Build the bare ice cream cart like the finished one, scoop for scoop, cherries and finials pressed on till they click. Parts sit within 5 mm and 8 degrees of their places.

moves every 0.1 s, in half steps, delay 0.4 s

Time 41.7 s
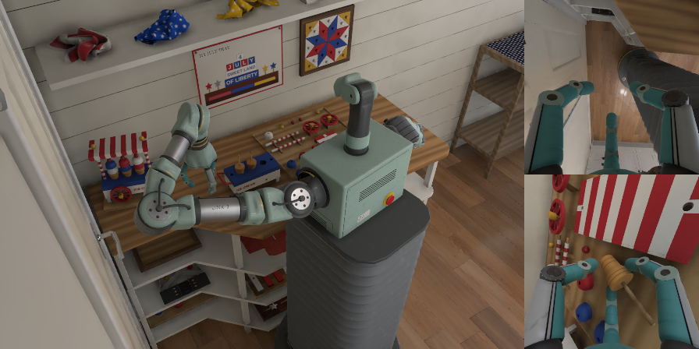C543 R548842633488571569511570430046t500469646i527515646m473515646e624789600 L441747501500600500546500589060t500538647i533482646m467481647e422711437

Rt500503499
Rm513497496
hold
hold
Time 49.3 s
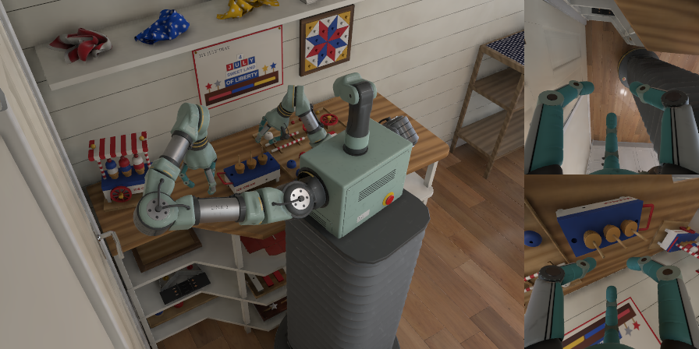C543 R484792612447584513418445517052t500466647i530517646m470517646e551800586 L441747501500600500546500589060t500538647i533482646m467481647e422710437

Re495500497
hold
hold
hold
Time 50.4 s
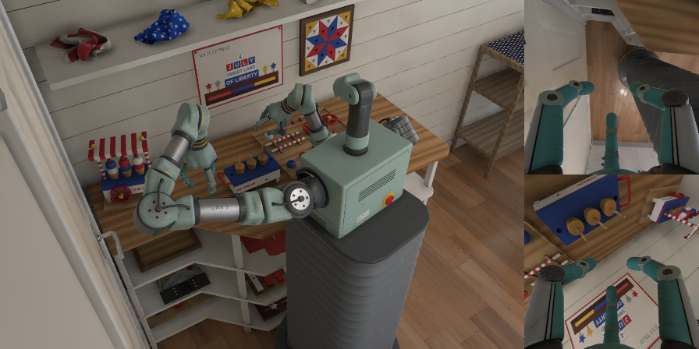C543 R483780612439575526431433528052t500466647i530517646m470517646e550798587 L441747501500600500546500589060t500538647i533482646m467481647e422710437

R500508515520512490500
R502510521526514488500e500502496
R507510528531518486500e503504499
R517508543537522482500
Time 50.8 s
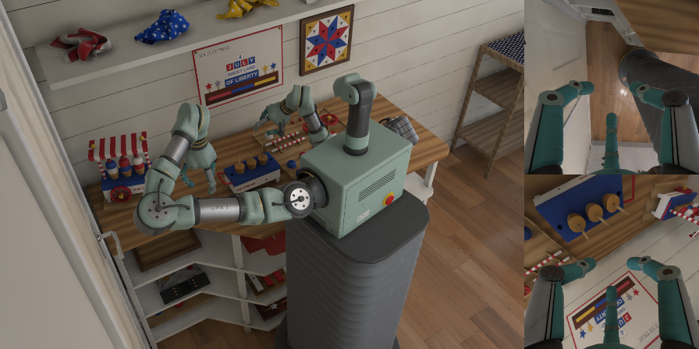C543 R483781613442575531430434527052t500466647i530517646m470517646e550798587 L441747501500600500546500589060t500538647i533482646m467481647e422710437

R534506560543524478500
R552500579549528474500
R569494594554530468500
R585486603559534463500
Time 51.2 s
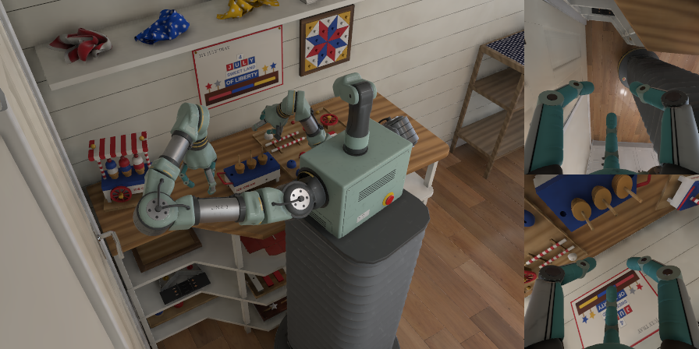C543 R483783617450574545427436524052t500466647i530517646m470517646e550798587 L441747501500600500546500589060t500538647i533482646m467481647e422710437

R599474605561536458500
R610462601566538453500
R617448594570540449500
R623434581574542444500e560494532
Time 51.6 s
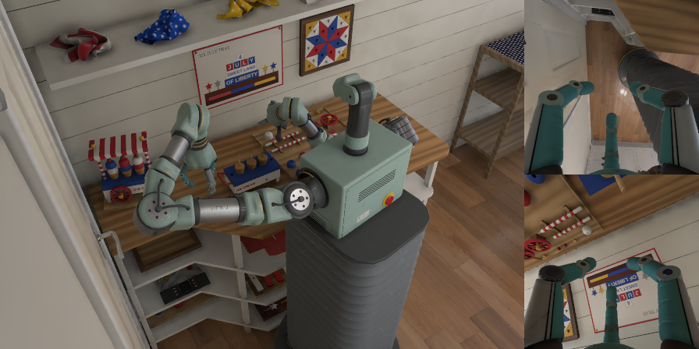C543 R491783630468565569422441519052t500466647i530517646m470517646e554799590 L441747501500600500546500589060t500538647i533482646m467481647e422711438

R624418566576544440500e566490535
R623404548580546436500e568486538
R617394528582548432500e571484537
R608388504585548427500e574484536
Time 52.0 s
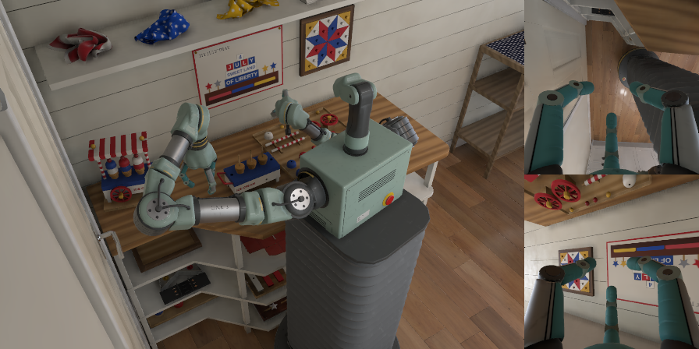C543 R508777646497541591412455517052t500466647i530517646m470517646e562799593 L441747501500600500546500589060t500538647i533482646m467481647e422711438

R596384478587550426500e577482533
R581386454589552422500e580480532
R562394427591554421500e581476531
R544408404594556420500e582472527
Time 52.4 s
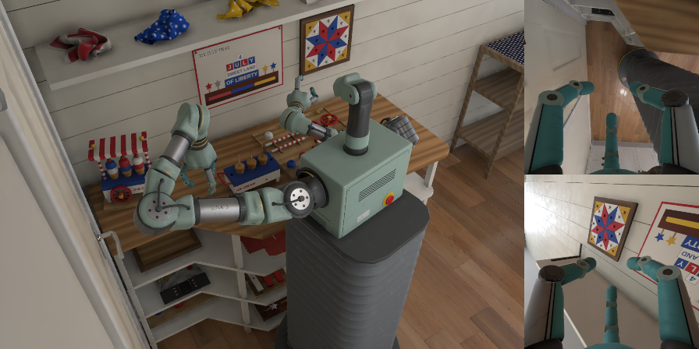C543 R527762654527496596406478525052t500466647i530517646m470517646e572798598 L441747501500600500546500589060t500538647i533482646m467481647e422710437

R528424383595562418500e586472524
R520440371597576415500e592470520
R518452365601592419500e598462521
R519462368609598431500e603446525
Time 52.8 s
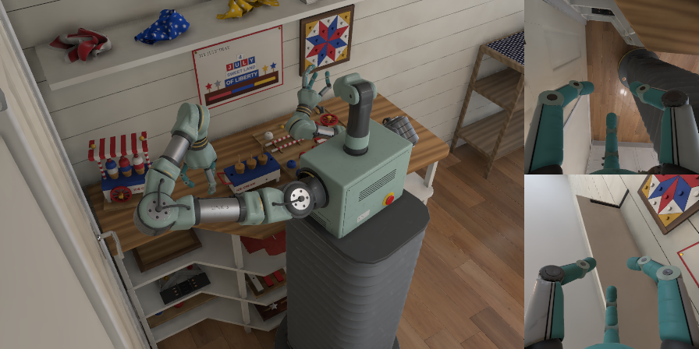C543 R539744647537442572411501546052t500466647i530517646m470517646e584795603 L441747501500600500546500589060t500538647i533482646m467481647e422711437

R518476376617592446500e600428531
R514496388622580455500e597412534
R514520403624570460500e596402531
R522542420624566465500e599392524
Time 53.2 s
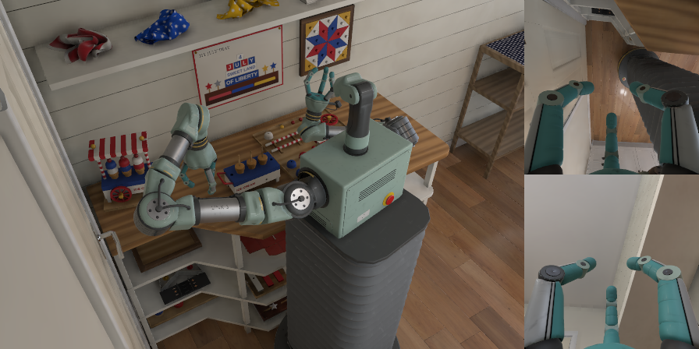C543 R542733626520404520438503578052t500466647i530517646m470517646e598791607 L441747501500600500546500589060t500538647i533482646m467481647e422711437

R537562440626560470500e603386515
R552576460626556475500e607382503
R567590483625550476500e609384489
R582598505623544477500e605386478
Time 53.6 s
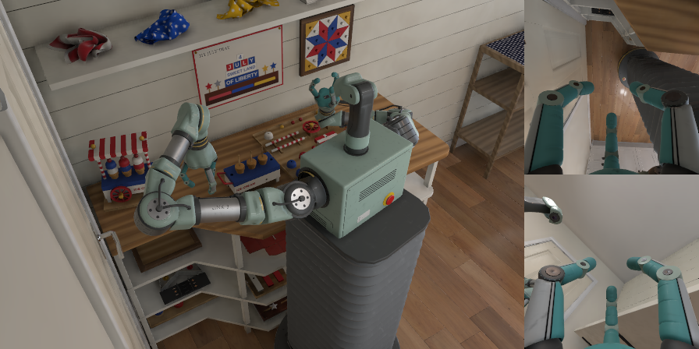C543 R543733607490411456471460587052t500466647i530517646m470517646e614779611 L441747501500600500546500589060t500538647i533482646m467481647e422711437

R598602527619538476500e602392465
R613602546616532474500e598402455
R629598559610528471500e597408443
R644590569605524467500
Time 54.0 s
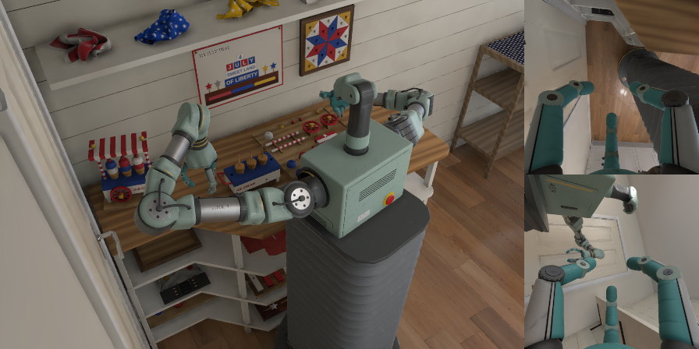C543 R549746600460457419484416552052t500466647i530517646m470517646e631762612 L441747501500600500546500589060t500538647i533482646m467481647e422711437

R660580574600520465500
R673570573592518463500
R686558570585516460500
R693548565577514458500e571450414
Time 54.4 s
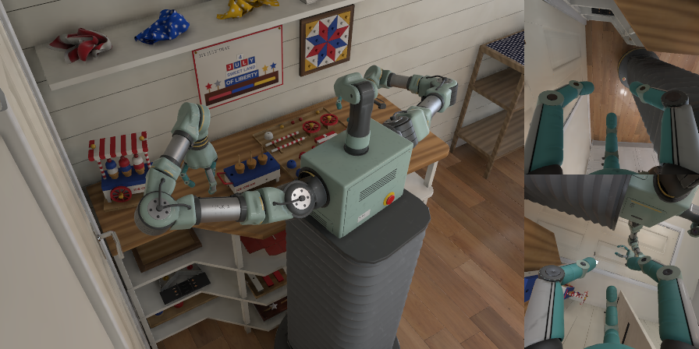C543 R565763607443515419476403499052t500466647i530517646m470517646e647746606 L441747502500600500546500589060t500538647i533482646m467481647e422711437

R697536556569512455500e563460410
R697528545560510455500e557470410
R699520532554508454500e552478412
R694514519547508456500e547486414
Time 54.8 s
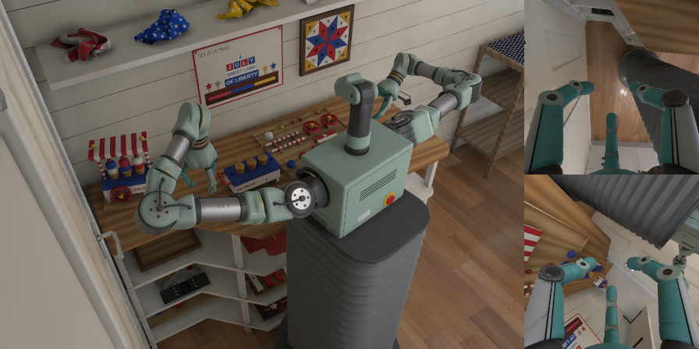C543 R592776619443560444457420459052t500466647i530517646m470517646e660734594 L441747502500600500546500589060t500538647i533482646m467481647e422711437

R688508508540508457500e541490415
R678504496532508460500e535492419
R667500487527508462500e530496426
R652498480523506464500e526498430
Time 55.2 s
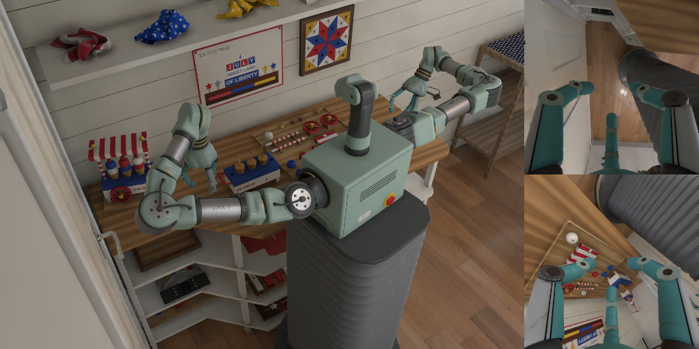C543 R622782627458586471438449440052t500466647i530517646m470517646e670728580 L441747502500600500546500589060t500538647i533482646m467481647e422711438

R639496476520506467500e521498435
R623496471516506470500e518496438
R608496471513506473500e514500445
R593496470508506477500e511504457
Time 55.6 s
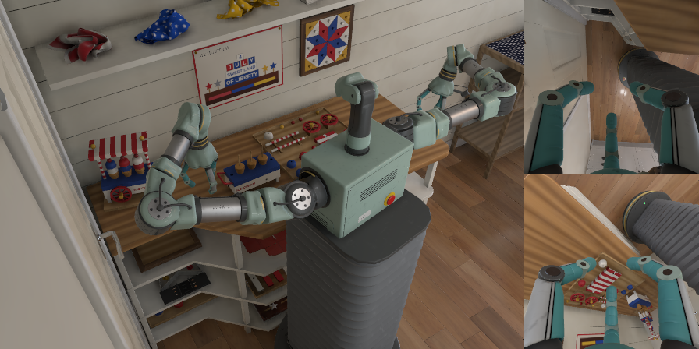C543 R650783628476596488428474436052t500466647i530517646m470517646e676727567 L441747502500600500546500589060t500538647i533482646m467481647e422710438

R576496473507504481500e509502462
R562496476505504485500e506500472
R544496481503502488500e505504480
R528496487e503504484
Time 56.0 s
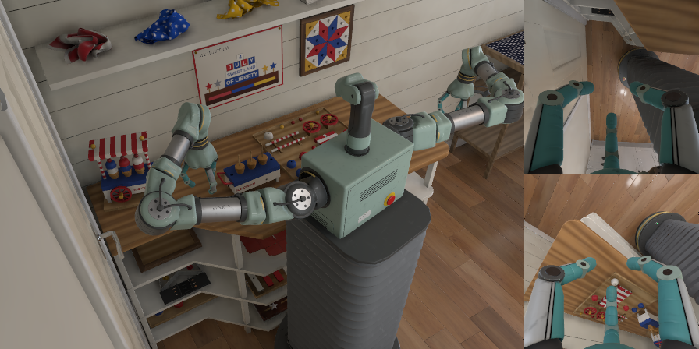C543 R669783624491600497423491437052t500466647i530517646m470517646e679726557 L441747502500600500546500589060t500538647i533482646m467481647e422711438

R515496491
hold
hold
hold
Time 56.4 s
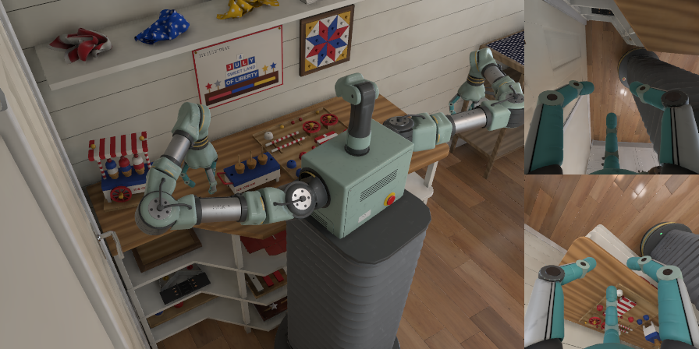C543 R679783621499600500421499438052t500466647i530517646m470517646e680727551 L441747502500600500546500589060t500538647i533482646m467481647e422711438

hold
hold
R497498497
R496498494
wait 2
R499496497
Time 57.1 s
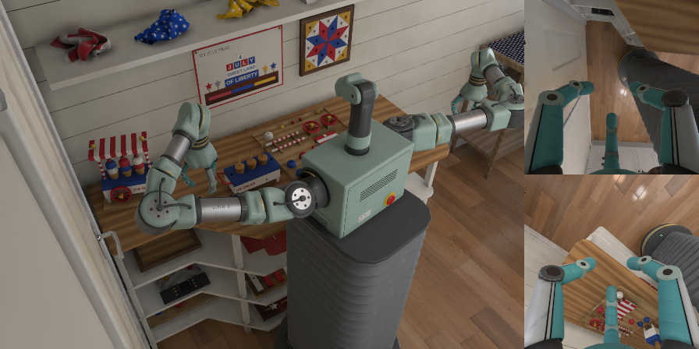C543 R681783621500600500421500438052t500466647i530517646m470517646e680727551 L441747502500600500546500589060t500538647i533482646m467481647e422710438

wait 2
B500500502
B500499509
B499499520
B498498531
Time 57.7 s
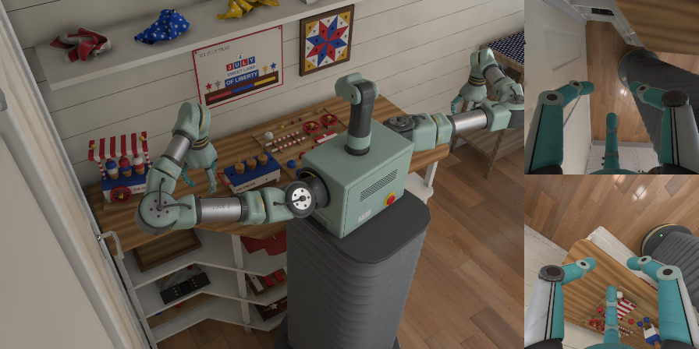C543 R680783620500600500421500438052t500466647i530517646m470517646e680727550 L441747502500600500546500589060t500538647i533482646m467481647e422710438

B497497541
B497496550
B497496559
B496495567
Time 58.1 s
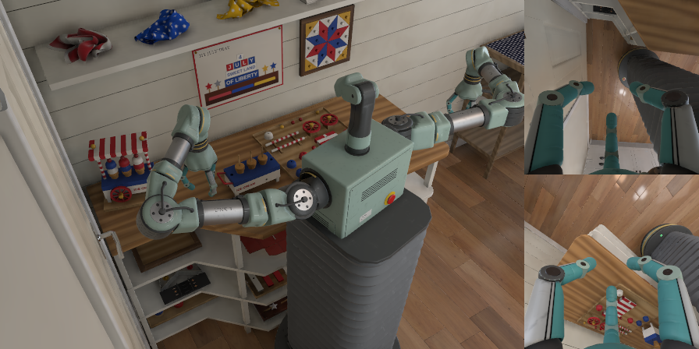C543 R676783625500600500424500436052t500466647i530517646m470517646e679727554 L441747498500600500542500591060t500538647i533482646m467481647e424710435

B496494573
B496494578
B496494581
B495494584
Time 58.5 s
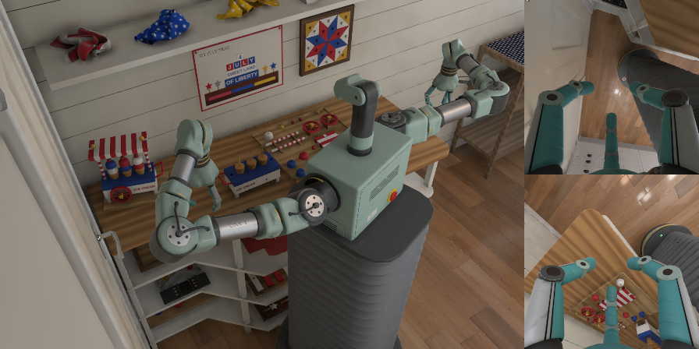C543 R657783642500600500434500425052t500466647i530517646m470517646e672727570 L444747481500600500528500596060t500538647i533482646m467481647e435710417

B495494585
B495494585
B496494582
B496494579
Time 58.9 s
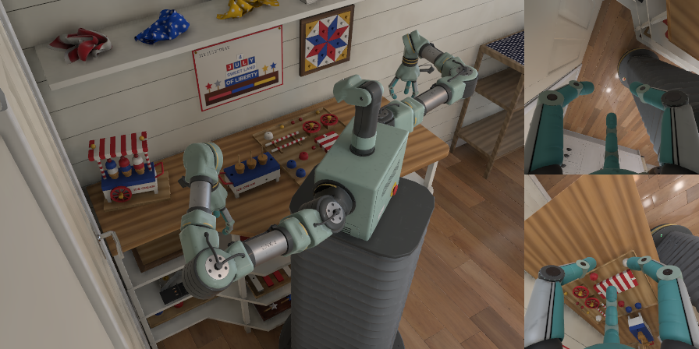C543 R624783661500600500452500412052t500466647i530517646m470517646e655727594 L453747457500600500506500600060t500538647i533482646m467481647e457710393

B496495574
B496495568
B497496561
B497496553
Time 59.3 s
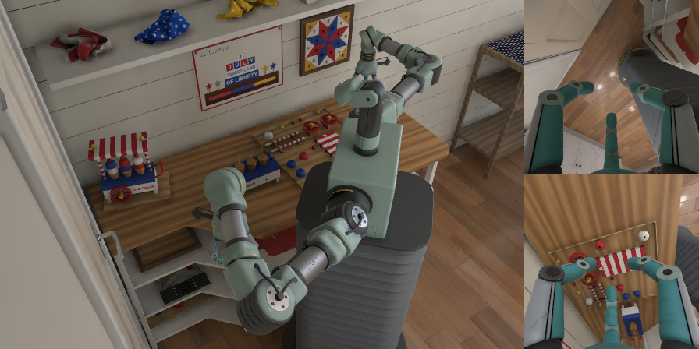C543 R585783673500600500475500403052t500466647i530517646m470517646e631727616 L468747434500600500482500598060t500538647i533482646m467481647e487710373

B497497543
B498497533
B499498523
B500499512
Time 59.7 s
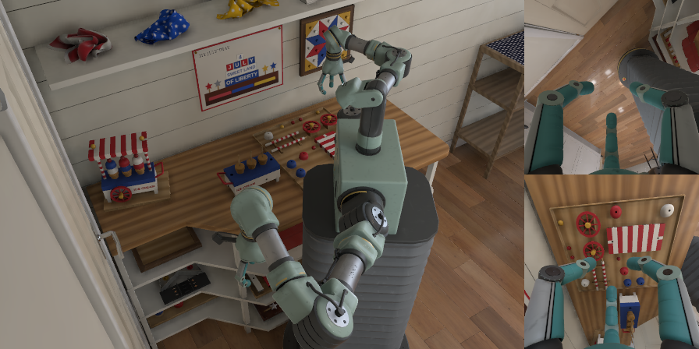C543 R553783676500600500494500400052t500466647i530517646m470517646e608727628 L483747419500600500464500593060t500538647i533482646m467481647e515710363

hold
hold
hold
hold
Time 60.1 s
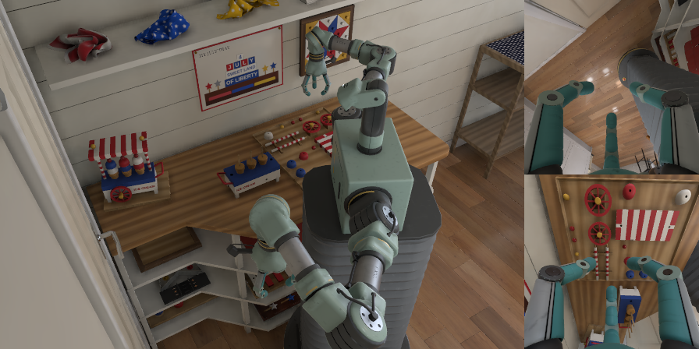C543 R538783675500600500502500400052t500466647i530517646m470517646e595727633 L491747413500600500456500590060t500538647i533482646m467481647e530710359

hold
hold
hold
hold
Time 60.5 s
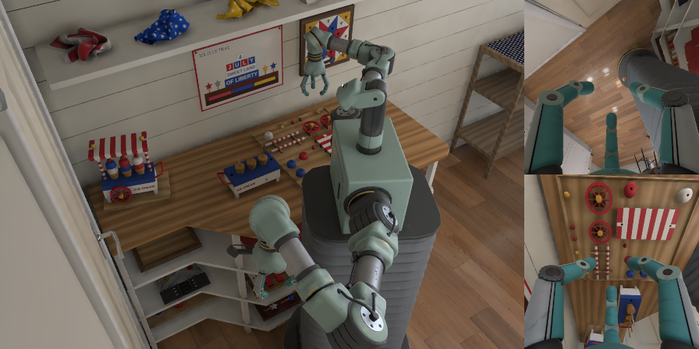C543 R538783675500600500503500400052t500466647i530517646m470517646e594727634 L491747413500600500456500590060t500538647i533482646m467481647e531710359

R501500498 L503502499
R503512499e500514500 L503512497e500514500
R503526499e500530500 L503528497e500530500
R503546497e500548500 L503546497e500548500
R503560497e500560500 L503562499e500560500
R501568498e500566500 L503568499e498566499
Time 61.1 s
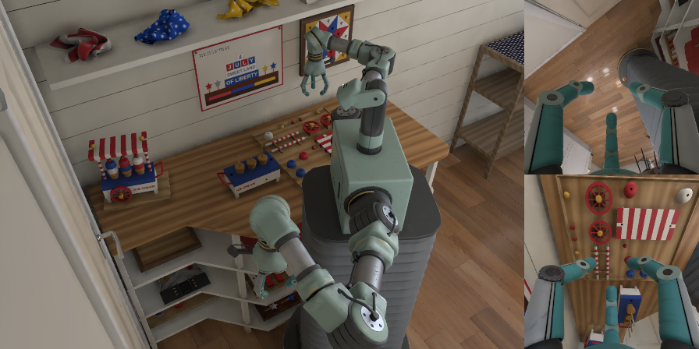C543 R538783675500600500502500400052t500466647i530517646m470517646e594727634 L491747413500600500456500590060t500538647i533482646m467481647e531710359

R501564498e500564500 L501566498e498564499
R501556498e500558500 L501558498e500558500
R503556499e500558500 L501558498e500558500
R503556499e500558500 L503556497e500558500
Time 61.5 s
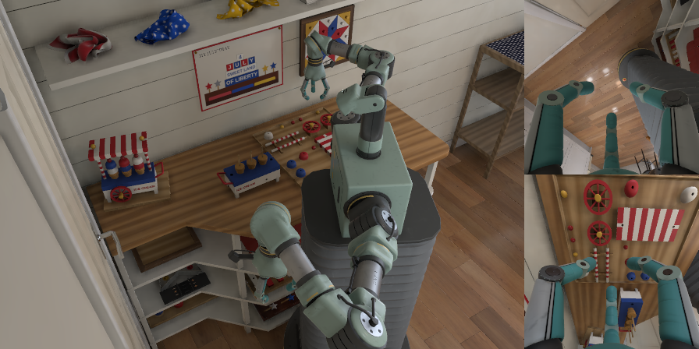C543 R538789675500600500503500400052t500466647i530517646m470517646e594733634 L491753413500600500456500590060t500538647i533482646m467481647e531716359

R503552499e500556500 L503552497e500556500
R503550499e500554500 L503550497e500554500
R503548499e500552500 L503550499e499552502
R503552499e500556500 L503554499e499556502
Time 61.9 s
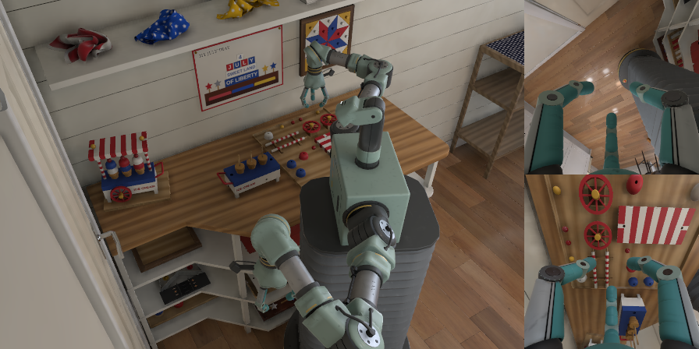C543 R538799675500600500502500400052t500466647i530517646m470517646e594742634 L491763413500600500456500590060t500538647i533482646m467481647e531726359

R501554498e500560500 L503556499e499560502
R501552498e500560500 L503552499e499558502
R501540498e500550500 L503542499e499550502
hold
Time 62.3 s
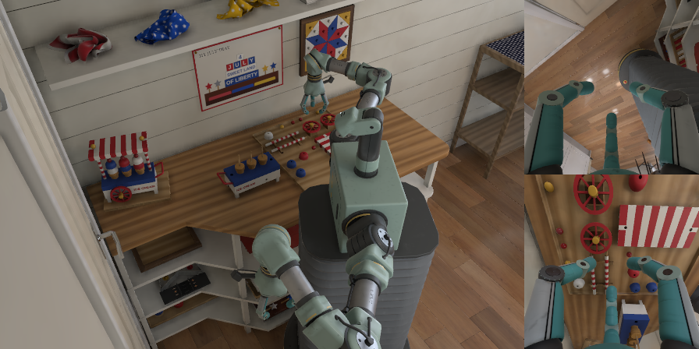C543 R538807675500600500502500400052t500466647i530517646m470517646e594751634 L491771412500600500456500590060t500538647i533482646m467481647e531734359

hold
R503502497
hold
hold
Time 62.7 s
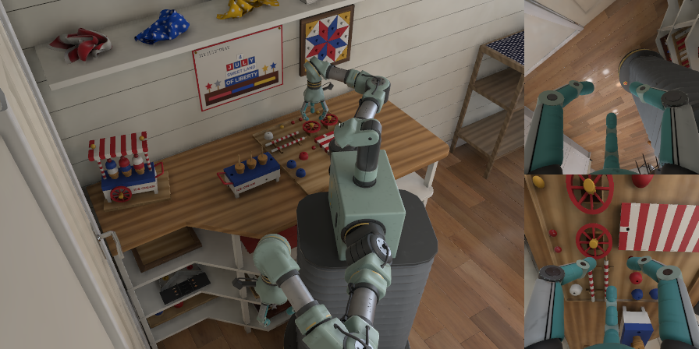C543 R538816675500600500503500400052t500466647i530517646m470517646e594760634 L491780413500600500456500590060t500538647i533482646m467481647e531743359

hold
hold
R502494501498486508500t500508500i494497500m506496500
R502492505497470516500t500502500i498499500m501499500
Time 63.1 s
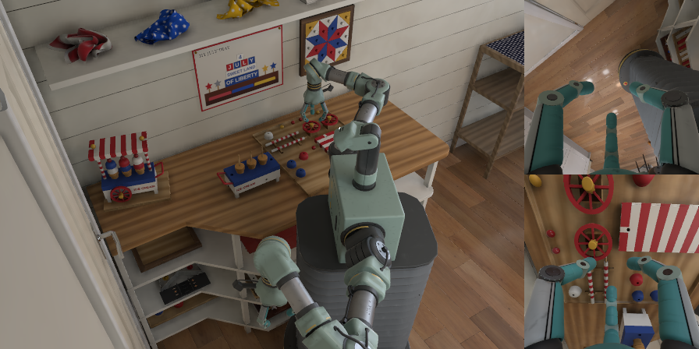C543 R538817675500600500502500400052t500466647i530517646m470517646e594762633 L491781413500600500456500590060t500538647i533482646m467481647e531745359

R505492513498452528500t500505498i493496498m506496498
R505496518499438535500t500505500i496498500m504498500
R505502522503428541500t500504500e528534487
R504506524506424545500t500503501i498499501m502499501e526544488
R504510524510424546500t500503500i497498500m503498500
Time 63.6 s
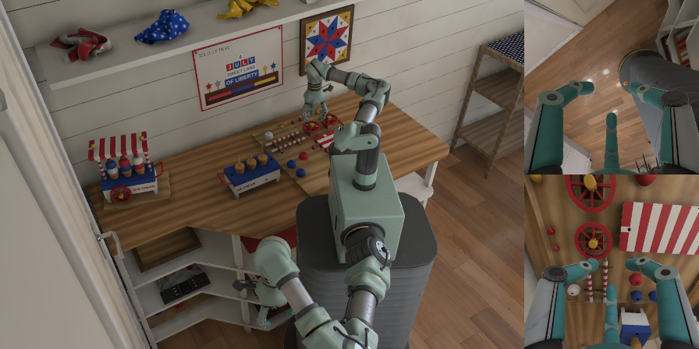C543 R538817675498600499508499400045t500470647i527515647m473515646e595762633 L491781413500600500456500590060t500538647i533482646m467481647e531745359

R505510522513424548500t500504499i495497499m505497499
R505512522519426549500t500501500i498499500m502499500
R506512520523428550500t500503499i496498499m504498499
R504514520528430550500t500499501i501501501m500500501
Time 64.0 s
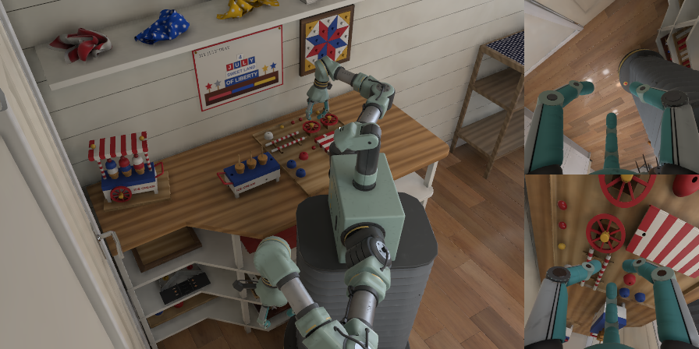C543 R538817678479598495541504409037t500474646i523513646m477513646e599766631 L491781413500600500456500590060t500538647i533482646m467481647e531745359

R505516518531432552500e502556496
R505518518536434552500
R506518516537436553500
R504518515542440552500
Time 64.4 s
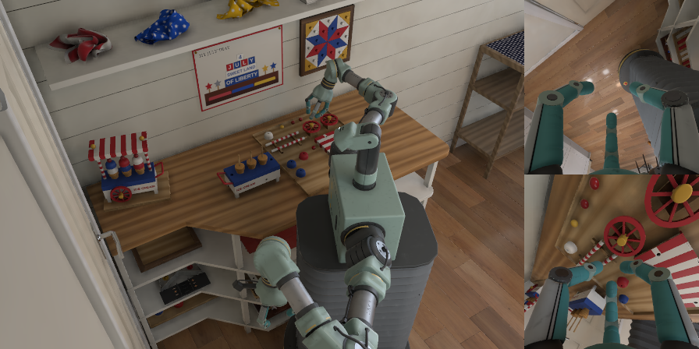C543 R537819682458590490569525432029t500477646i519511646m480511646e602772630 L491781413500600500456500590060t500538647i533482646m467481647e531745359

R503518512542444552500
R502518510542452548500
R504516506538460542500
R504512502531470534500
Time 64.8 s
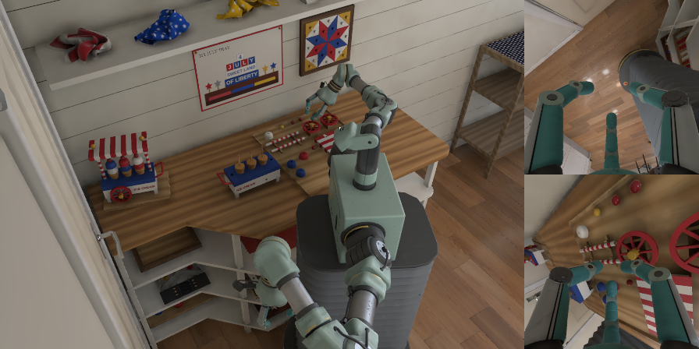C543 R537821684439578486577553465031t500476647i520512647m480511647e602780629 L491781413500600500456500590060t500538647i533482646m467481647e531745359

R504508502524478524500
hold
hold
R501498498503498503500
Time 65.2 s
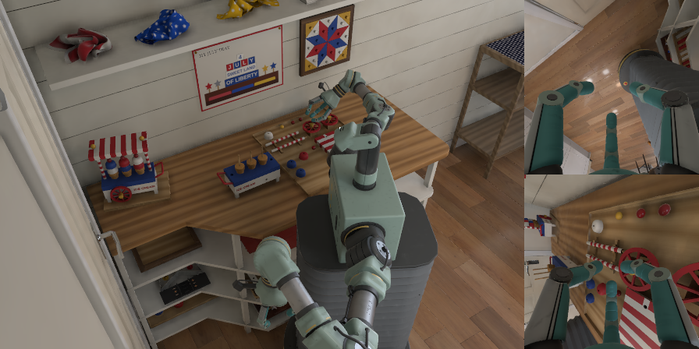C543 R537824686425564483565576499031t500476647i520512647m480511647e600787629 L491781413500600500456500590060t500538647i533482646m467481647e531745359

hold
hold
hold
hold
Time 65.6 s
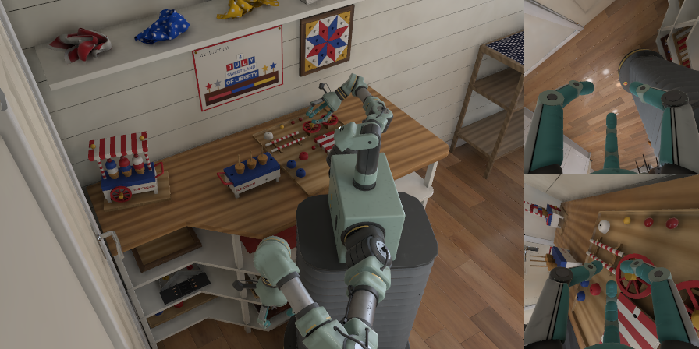C543 R537825687421558482556582512031t500476647i520512647m480511647e599790629 L491781413500600500456500590060t500538647i533482646m467481647e531745359

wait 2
R503510497
R505522498502500501500
R505536498
R503540497
R503536499
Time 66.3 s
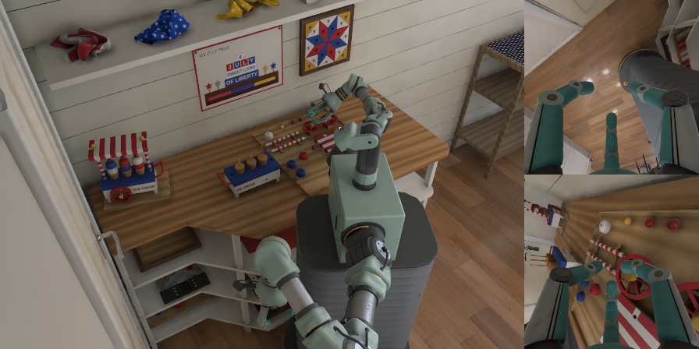C543 R537825687420557482556582513031t500476647i520512647m480511647e599790629 L491781413500600500456500590060t500538647i533482646m467481647e531745359

R503528499
R503516499
hold
hold
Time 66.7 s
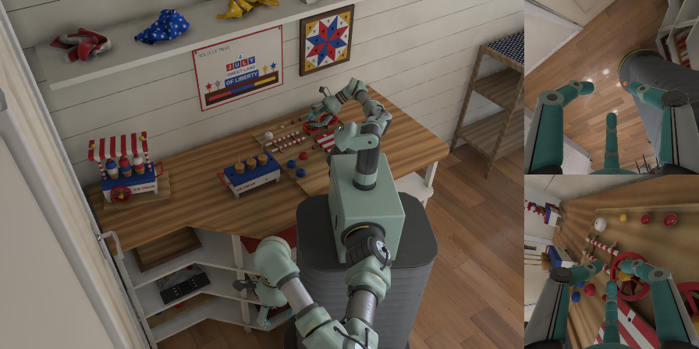C543 R537831686420557482555582513031t500476647i520512647m480511647e598792628 L491781413500600500456500590060t500538647i533482646m467481647e531745359

Rt500505500i496497500m504498500
Rt500506500i495497500m505497500
Rt500506500m505497500
Rt500502499i498499499m502499499
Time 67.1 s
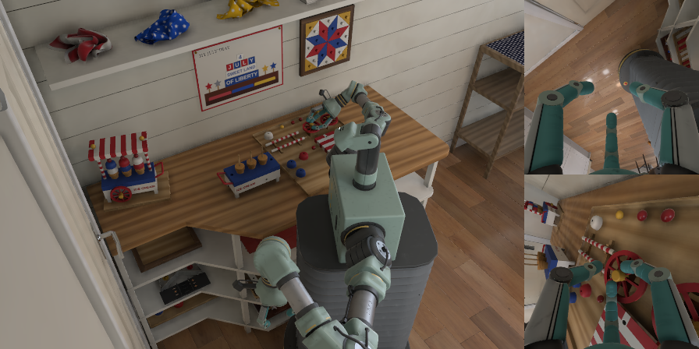C543 R537834686420557482556582513031t500476647i520512647m480511647e597794628 L491781413500600500456500590060t500538647i533482646m467481647e531745359

Rt500504498i494497497m506497497
Rt500507497i490494495m510494495
Rt500510496i486492493m514492493
hold
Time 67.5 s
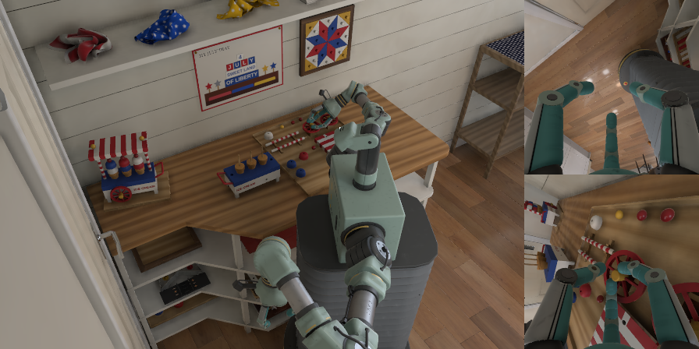C543 R537834686420557482556582513020t500482647i516509647m484509647e597794628 L491781413500600500456500590060t500538647i533482646m467481647e531745359

hold
hold
hold
hold
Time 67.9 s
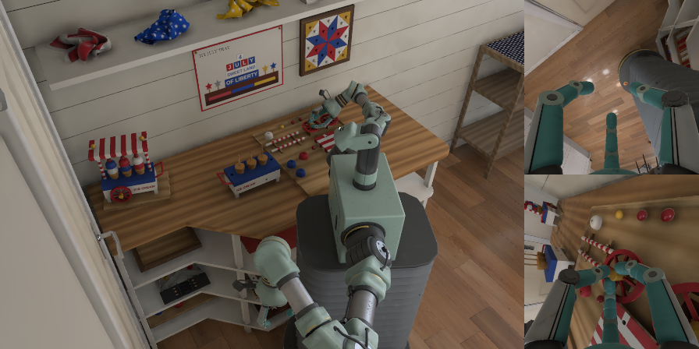C543 R537834686420557482556582513010t500491643i515505645m486504645e597794628 L491781413500600500456500590060t500538647i533482646m467481647e531745359

R501476498e503500499
R501454498e509486500
R497438497498500499500e511476501
R491434491494502495500e511466505
R465446475478504485500e498470510
R435464459463508474500m513498494
